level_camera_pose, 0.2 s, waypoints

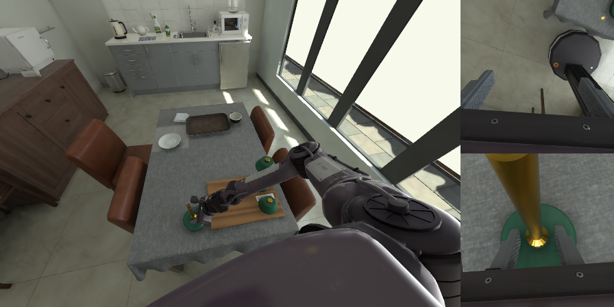R -171 750 260, -64 77 0, -1 0 100, 44. L -476 231 -44, 0 100 0, 90 0 43, 110. Base. Head -26 49. Camera 809, 0 75 66, 100 0 0
R457687315436577500499500600044 L381558239500600500590500543110 B500500500 E500500

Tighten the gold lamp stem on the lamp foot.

R457688315
